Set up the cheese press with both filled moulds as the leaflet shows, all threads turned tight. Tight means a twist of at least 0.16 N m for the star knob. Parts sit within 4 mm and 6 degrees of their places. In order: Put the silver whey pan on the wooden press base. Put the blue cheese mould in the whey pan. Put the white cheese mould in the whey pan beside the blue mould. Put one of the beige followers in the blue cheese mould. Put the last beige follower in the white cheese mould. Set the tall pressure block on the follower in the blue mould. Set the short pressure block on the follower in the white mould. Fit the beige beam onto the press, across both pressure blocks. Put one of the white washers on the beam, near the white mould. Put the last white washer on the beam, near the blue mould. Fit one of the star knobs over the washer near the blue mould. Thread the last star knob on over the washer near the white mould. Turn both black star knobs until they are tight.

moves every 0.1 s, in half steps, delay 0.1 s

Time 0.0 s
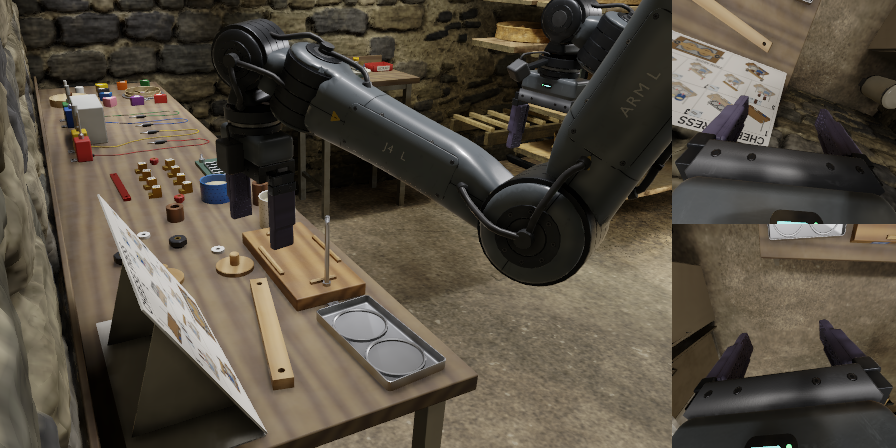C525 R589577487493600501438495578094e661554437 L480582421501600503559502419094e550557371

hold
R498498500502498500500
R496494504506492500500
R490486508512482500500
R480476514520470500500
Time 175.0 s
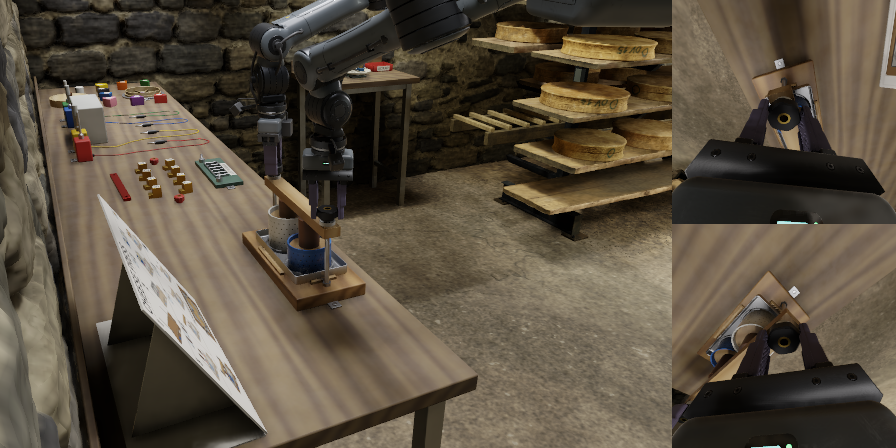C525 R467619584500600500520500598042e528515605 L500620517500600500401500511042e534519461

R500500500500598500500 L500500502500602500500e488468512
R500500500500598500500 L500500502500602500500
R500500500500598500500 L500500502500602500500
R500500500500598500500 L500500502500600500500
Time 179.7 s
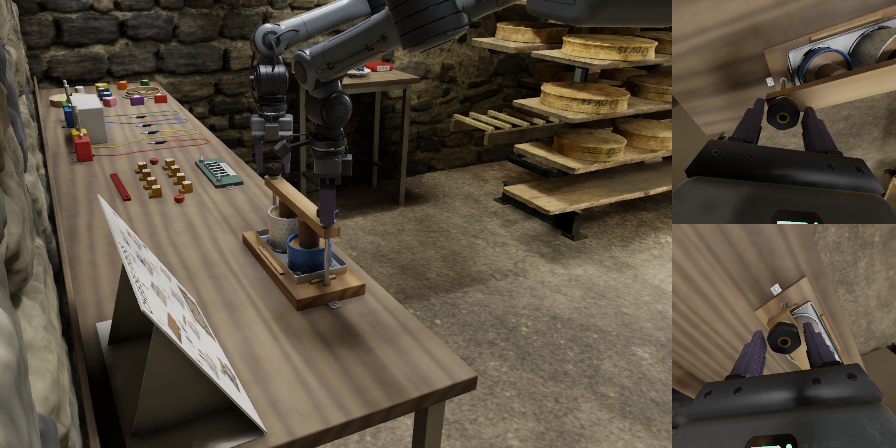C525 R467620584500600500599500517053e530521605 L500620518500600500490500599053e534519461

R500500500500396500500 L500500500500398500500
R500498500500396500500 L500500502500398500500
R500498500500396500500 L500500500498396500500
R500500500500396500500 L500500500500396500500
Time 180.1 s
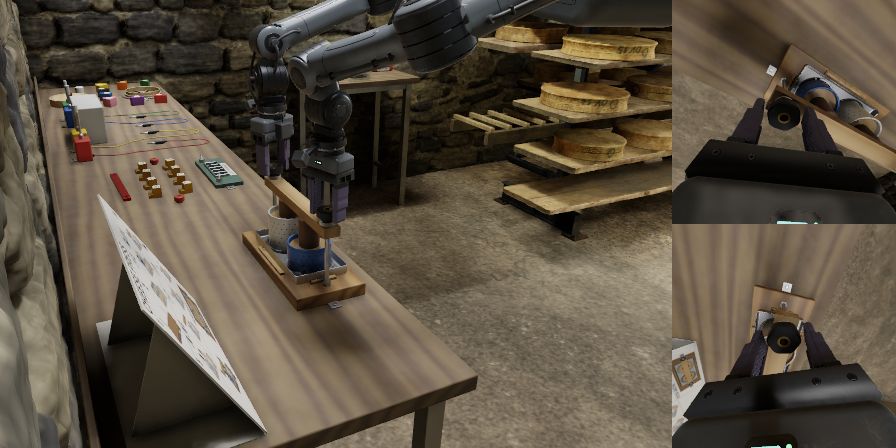C525 R467619584501600500556500583053e529518605 L500620518500600500422500563053e537525460

R500500500500396500500 L500502502500396500500e504506500
R500500498500396500500 L500502500500398500500e500498502
R498500500500396500500 L498498502500398500500e498496500
R500500500498396500500 L500500500500396500500e498498500
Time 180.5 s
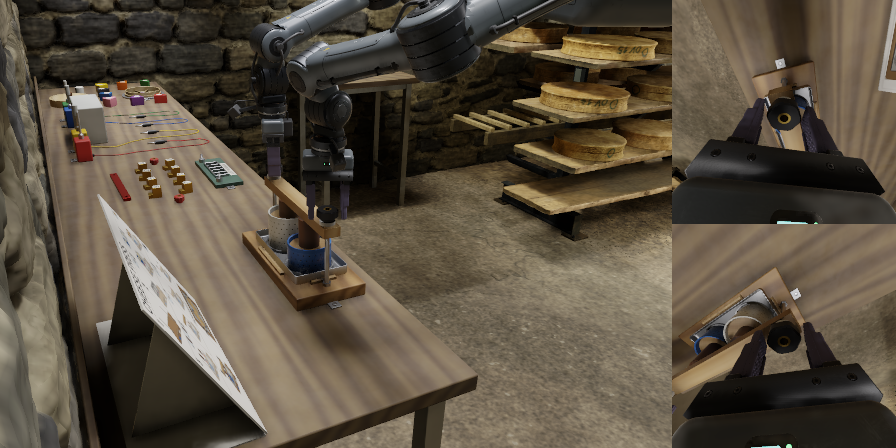C525 R467619584500600500479500598053e528514605 L500620518500600500401500488053e538528460

R500500500498396500500 L500500500500396500500e500502500
R498500502500396500500 L500500500500396500500e502504500
R500500498500396500500 L500500500500396500500e502504500
R500500500500408500500 L502500500500408500500e502500500
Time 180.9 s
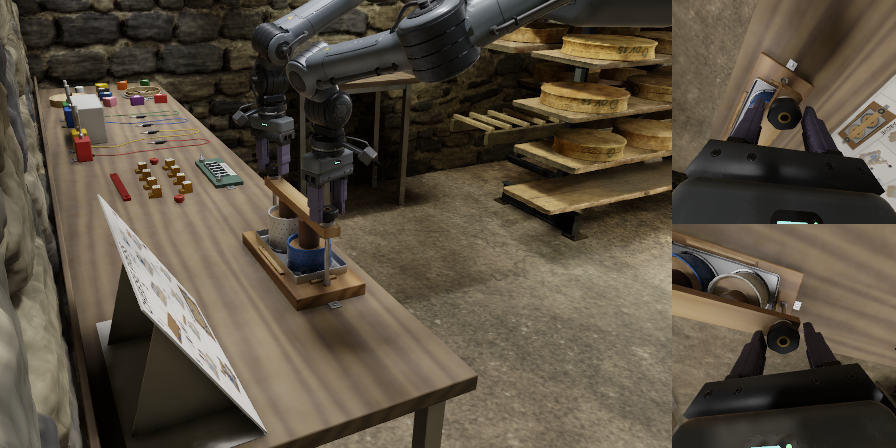C525 R467620584500600500410500543053e526509604 L500620518500600500448500414053e539528460

R500500502500430500500 L502500500500430500500e498496500
R500500500500456500500 L500500500500456500500
R502500498500482500500 L498500500500482500500
L500500500
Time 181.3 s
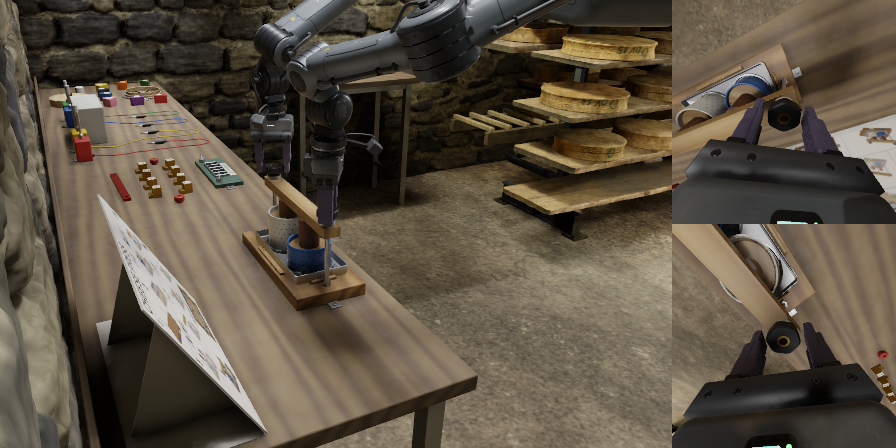C525 R467620584500600500400500499053e525507604 L500620518500600500491500400053e539528460

hold
hold
R498500502500500500485 L500500500500500500485
hold
R500500500
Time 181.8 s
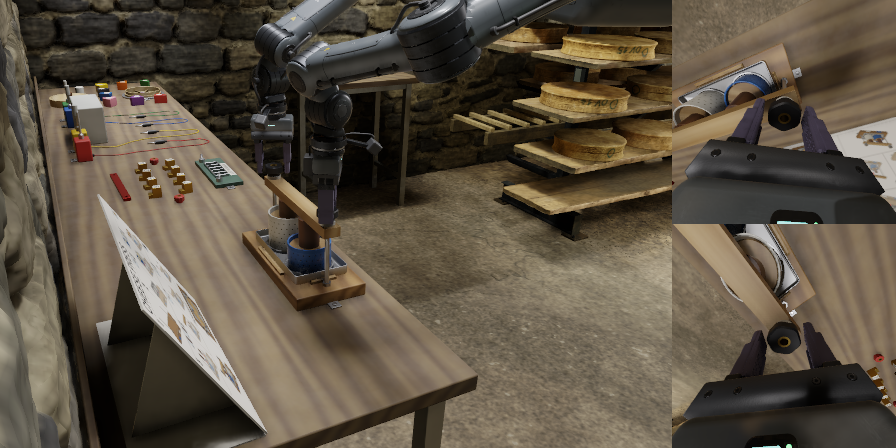C525 R467620584500600500400500498053e525507604 L500620518500600500492500400053e539528460

hold
hold
hold
R500500498500512500500 L500500502500512500500
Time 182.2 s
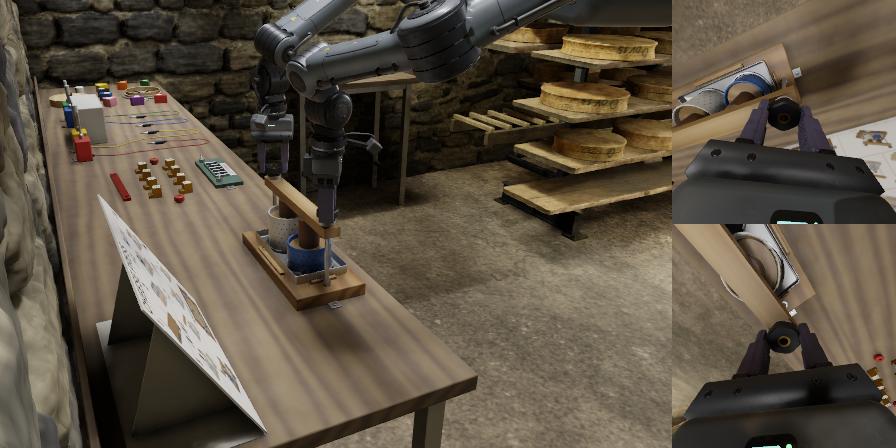C525 R467620584500600500400500498042e525507604 L500620517500600500492500400042e539528460

R500500498500534500500 L500500502500534500500
R500500498500560500500 L500500502500560500500
R500500498500584502500 L500500502500584500500
R500500498500600502500 L500500502500600500500e486472502
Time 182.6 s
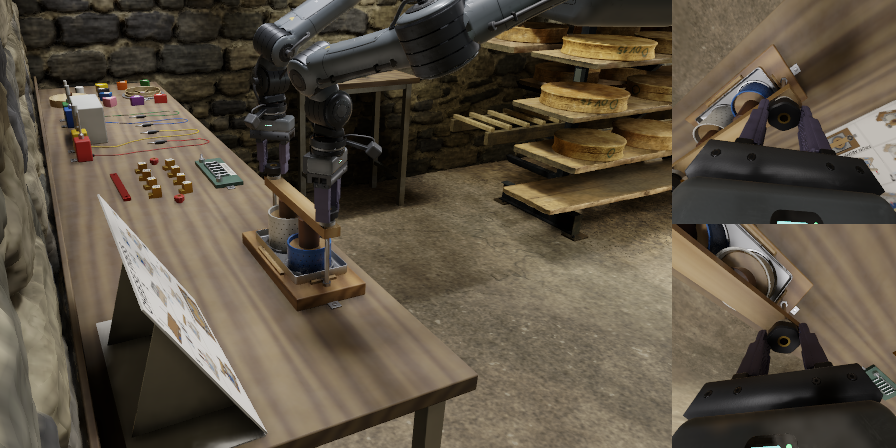C525 R467620584500600501409500541042e526509605 L500620518500600500451500413042e537526460

R498500498498606500500 L500500502500604500500
R498500498498606500500 L500500502500604500500
R498500500500604502500 L500500502500604500500
R498500500500604502500 L500500500500604500500
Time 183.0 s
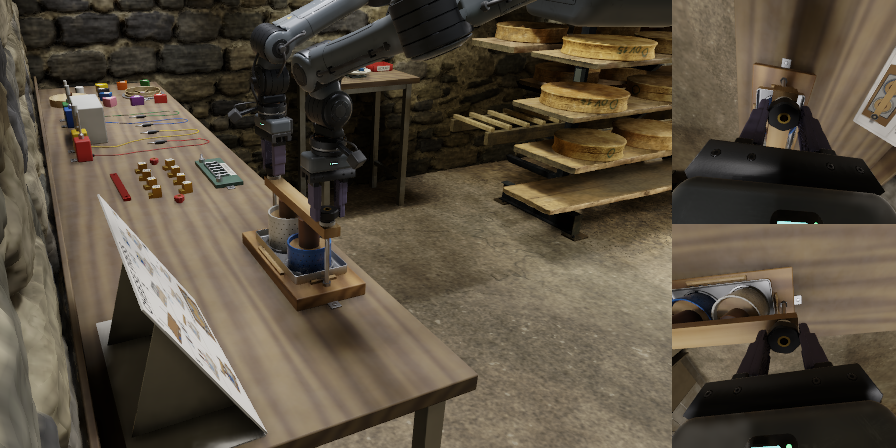C525 R467620584500600500465500594042e528514605 L500620518500600500403500475042e534520461

R498500500500606500500 L500500500500604500500e486468510
R498500500500606500500 L500500500500602500500
R498500500500604502500 L500500500500602500500
R498500500500604502500 L500500500500604500500
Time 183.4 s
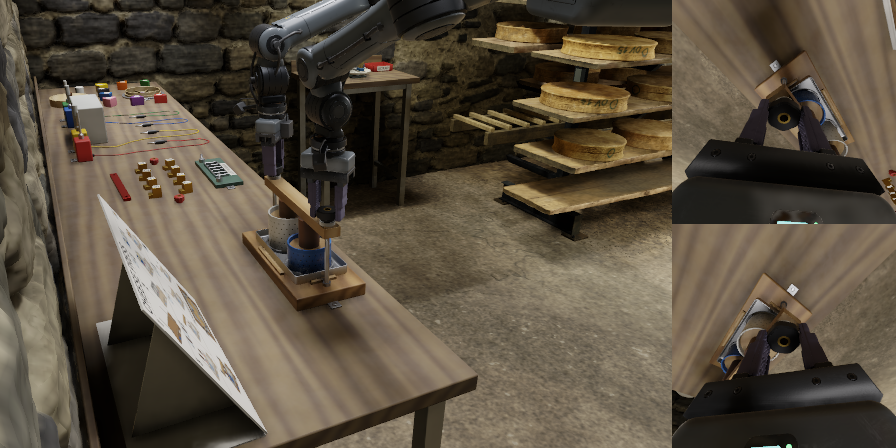C525 R467620584501600500535500594042e529517605 L500620518500600500410500543042e532515462

R498500500500604500500 L500500500500604500500
R498500500500604500500 L500500500498604500500e490466520
R498500500500604500500 L500500500498604500500
R500500500500604500500 L500500500500604500500
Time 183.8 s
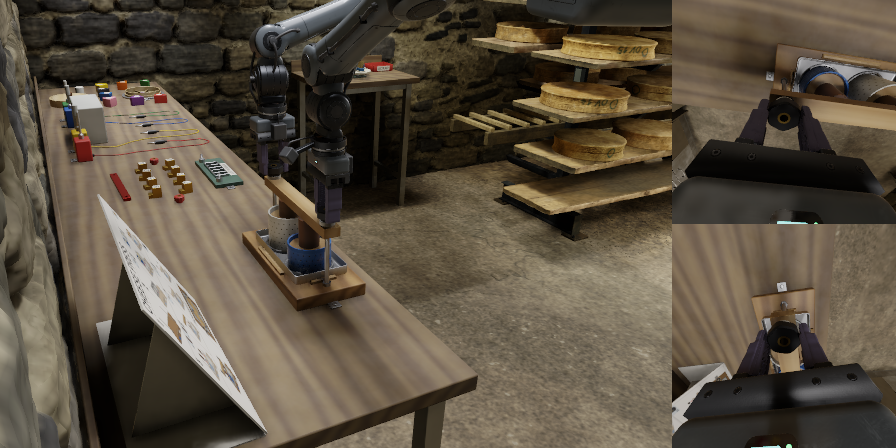C525 R467620584500600500592500540042e530520605 L500620518500600500469500595042e530508465

R500500500500604500500 L500500500500602500500
R500500500500604500500 L500500500500602500500
R500500500500602500500 L500500500500604500500e496490510
R500500500500602500500 L500500500498604500500e500506502
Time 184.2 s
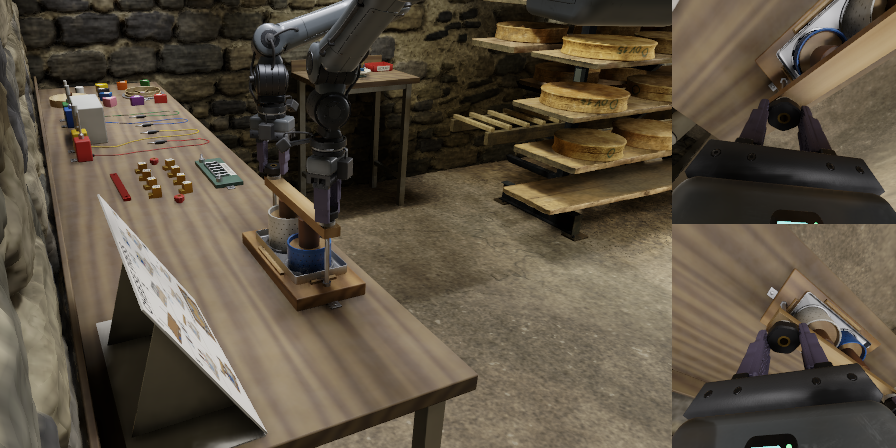C525 R467620584500600500588500453042e532524605 L500620517500600500555500584042e529501469

R500500500500604500500 L500500500500604500500e500502500
R500500500500604500500 L500500500500604500500e500500500
R500500500500604500500 L500500500500604500500e500498500
R500500500500604500500 L500500502500604500500e500502500
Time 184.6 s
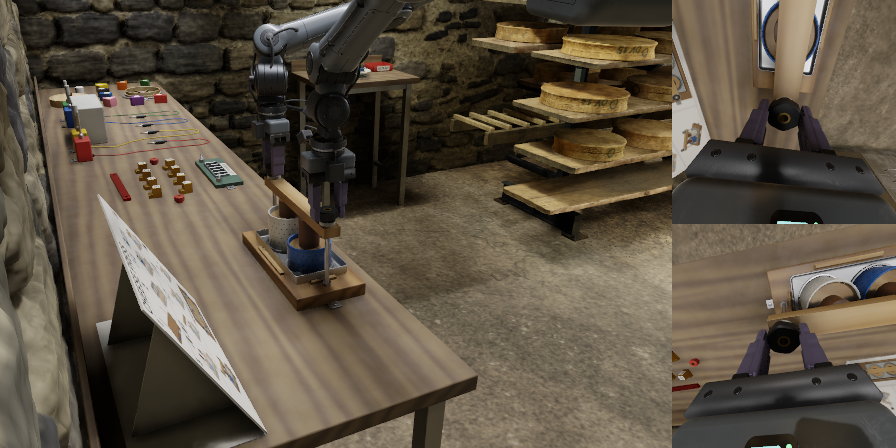C525 R467620584500600500527500404042e533527605 L500620517500600500598500519042e529502469

R500500500500604500500 L500500502500604500500e500502500
R500500500500604500500 L500500502500604500500e500496502
R500500500500604500500 L500500502500604500500
R500500500500592500500 L500500500500592500506
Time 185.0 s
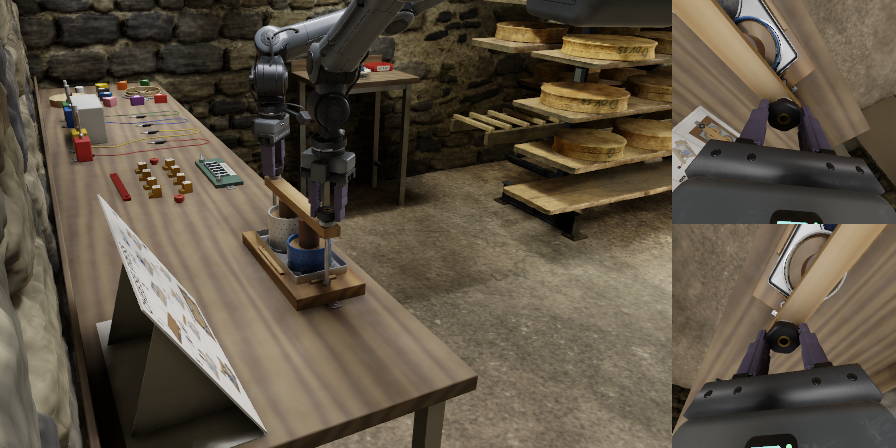C525 R467620584500600500450500413042e534529605 L500620518500600500582500443042e529500470

R500500500500572500500 L500500500500572500500
R500500500500546500500 L500500500500548500500
R500500500500522500500 L498500500500522500500
hold
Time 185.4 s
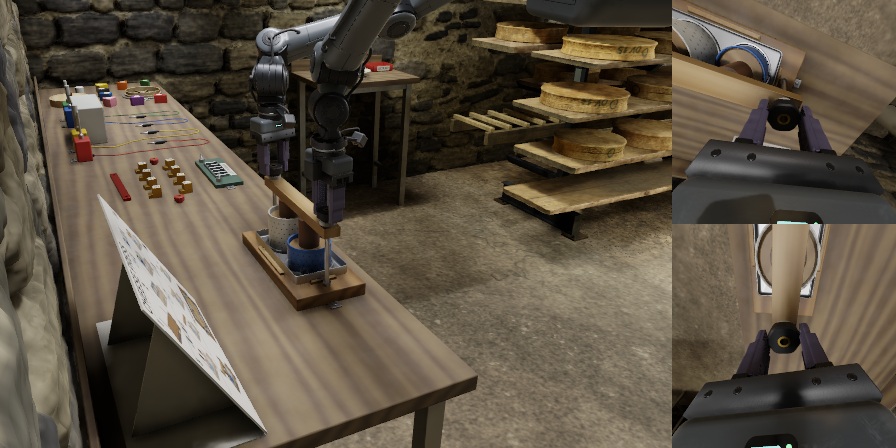C525 R467620584500600500423500436043e535531605 L500620518500600500557500418043e528497473

hold
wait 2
R500500500500514500500 L500500500500504500507
R500500500500528500500 L500500500500508500500
R500500500500542500507 L500500500500514500500
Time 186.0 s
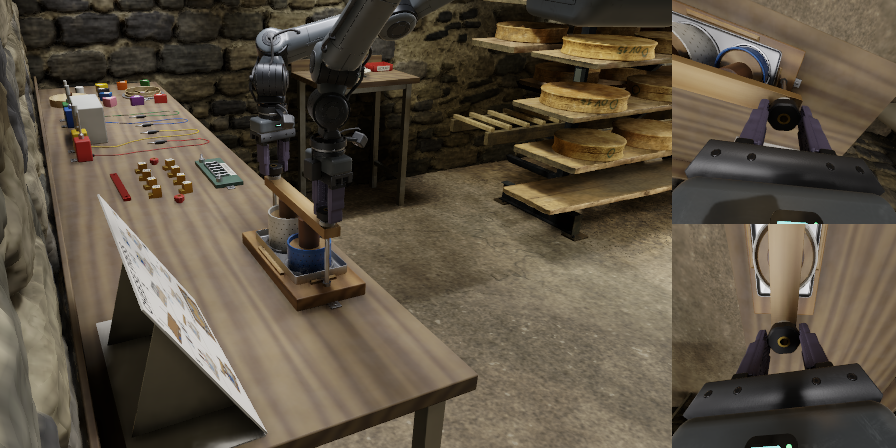C525 R467620584500600500420500440043e535531605 L500620518500600500556500417042e528497473

R500500500500550500500 L500500500500516500500
R500500500500544500500 L500500500500514500500
R500500500500532500500 L500500500500510500500
R500500500500516500500
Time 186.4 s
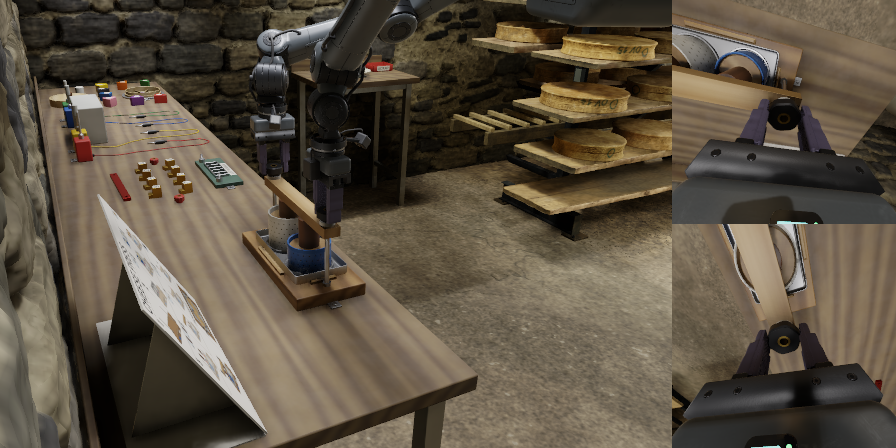C525 R467620584500600500405500468042e536532605 L500620518500600500547500412042e528496474

R500502500500506500507
L500500500500502500500
hold
hold
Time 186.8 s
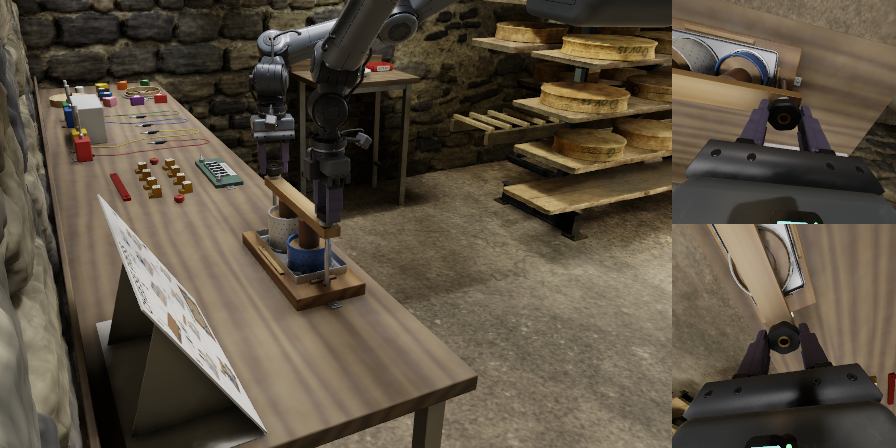C525 R467620584500600500403500475041e536533605 L500620518500600500546500411041e528496474

hold
hold
hold
R500500500500500500519 L500500500500502500519
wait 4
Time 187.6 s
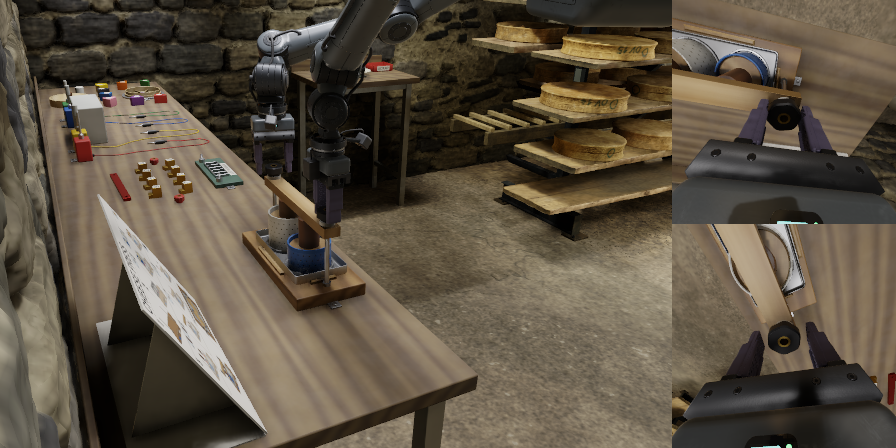C525 R467620584500600500403500475060e536533605 L500620518500600500545500411058e528496474

hold
R500492500 L500490500
R500476500e506506506 L500474500
R500468502e506508506 L500468500
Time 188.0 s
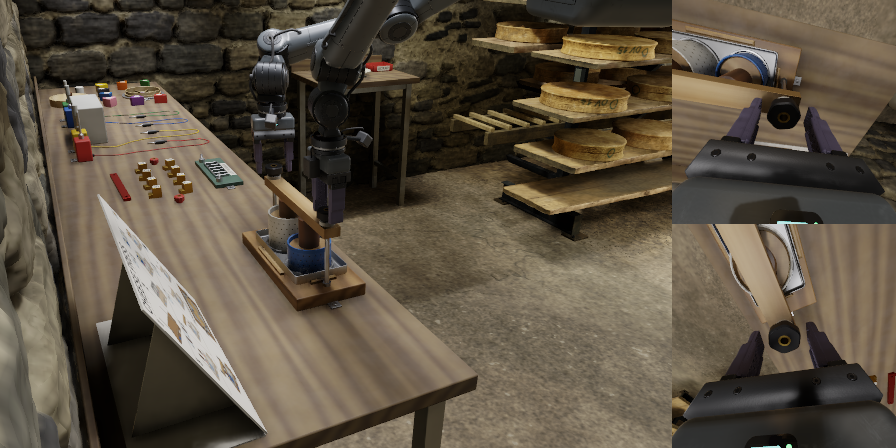C525 R467617584500600500403500475060e537533606 L500618518500600500545500411060e528494473

R502474502500498500500e504504504 L502474500500498500500
R502480502e502502502 L504480498
R502482500500498500500 L502482498500498500500
R504482500 L502482498500496500500
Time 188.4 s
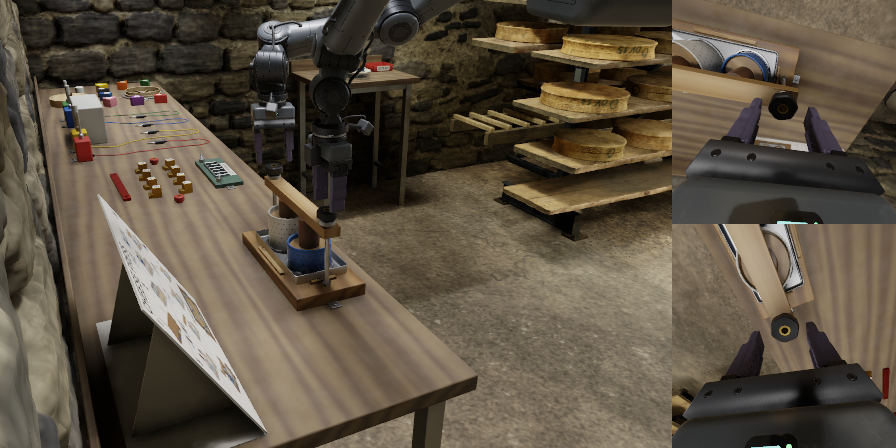C525 R468612584500600500404500474060e538534607 L501612517500600500546500411060e528490471

R502482502500496500500 L504482498
R494476490500494502500e510518482 L502482498500498500500
R490472488500496504500e521542460 L502482498500498500500
R508486504500498498500e531552451 L506482496500496500500
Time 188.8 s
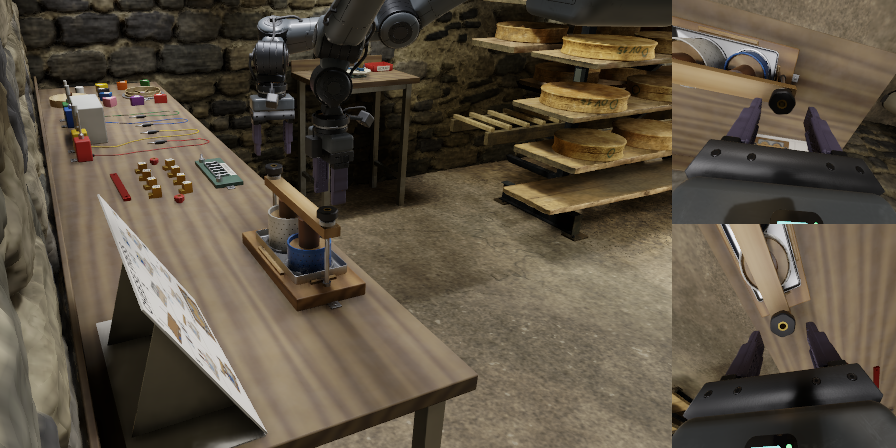C525 R467607583498600499404498471060e538535605 L501609517500600500548500412060e528487470

R524492522502490496500e541556443 L516484494500488500500
R532490523502478498500e545554435 L524482488500478500500
R536488521502472498500e541544429 L532482481500472500500
R538482525502468498500e539534427 L536480479500468500500
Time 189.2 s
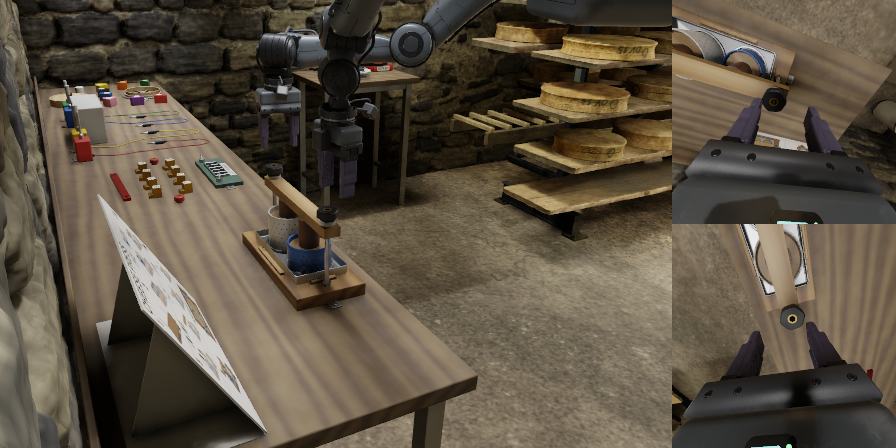C525 R471604586499600499408499460060e546547593 L505605515499600500558501419060e528484466

R543480527502466500500e545532435 L540480479500464500500
R545480527502464500500e555538455 L542478477500464498500
R544480525500462498500e560542475 L544478477500464498500e507496456
R540478525500462498500e558540489 L542478477500464500500e509512446
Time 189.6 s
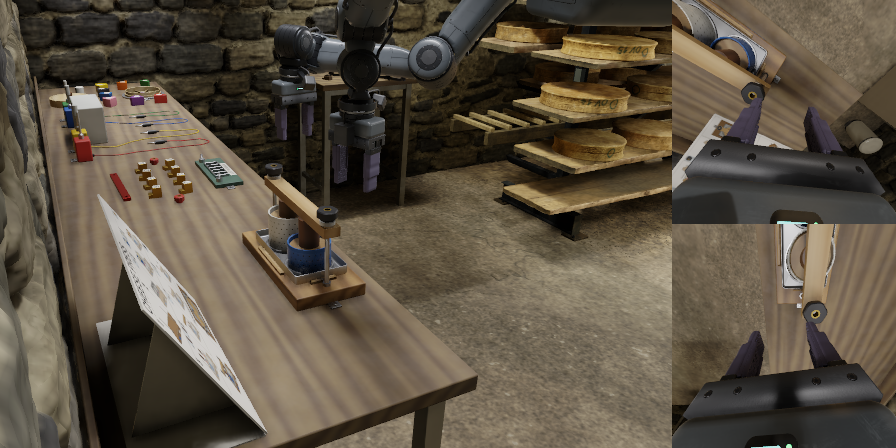C525 R482599593500600500424500435060e560557578 L515599509500600500580500440060e529482454

R538478525500464500500e554534501 L540480479500466500500e509514450
R532482519500470500500e546526509 L534482481500470500500
R522488516502478500500e532520513 L524486488500478500500
R510494508502488500500e516510510 L512494494
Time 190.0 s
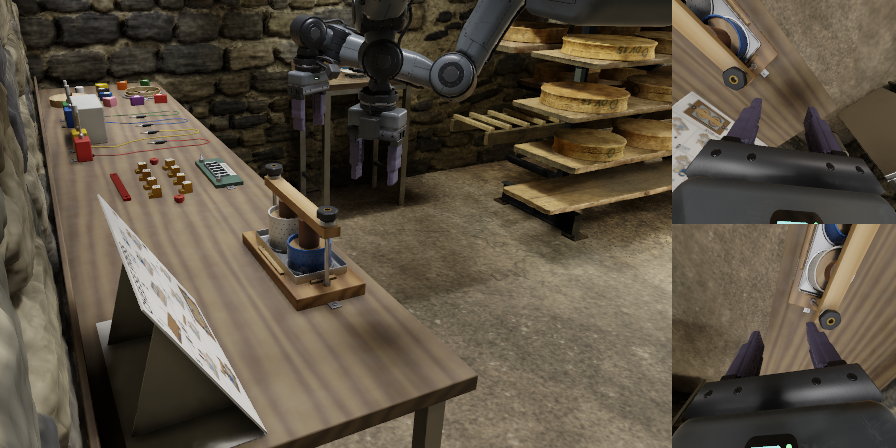C525 R489595598500600500441500419060e570563580 L523595505499600500592501460060e531483445

hold
hold
hold
hold
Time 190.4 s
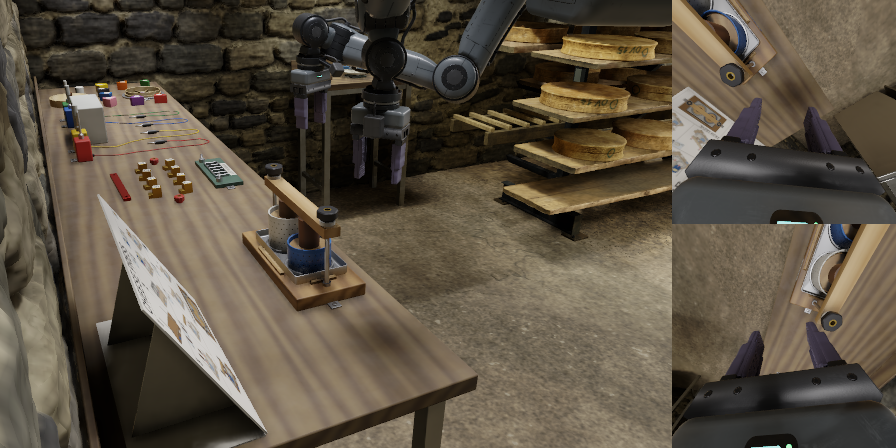C525 R489595598500600500442500419060e570563580 L523595505500600500592500460060e531483445

hold
hold
hold
hold
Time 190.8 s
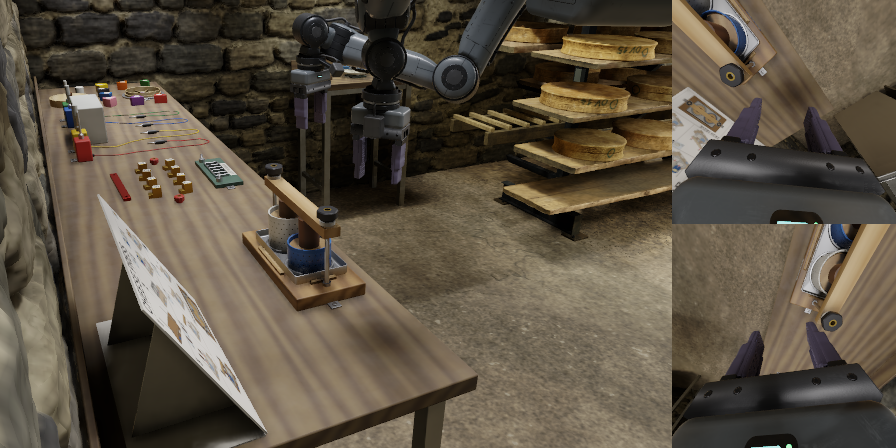C525 R489595598500600500442500419060e570563580 L523595505500600500592500460060e531483445

hold
hold
hold
hold
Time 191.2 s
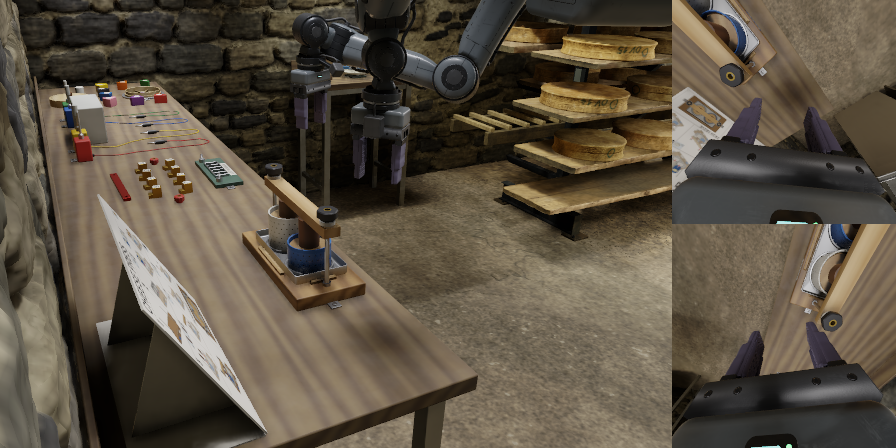C525 R489595598500600500442500419060e570563580 L523595505500600500592500460060e531483445

done
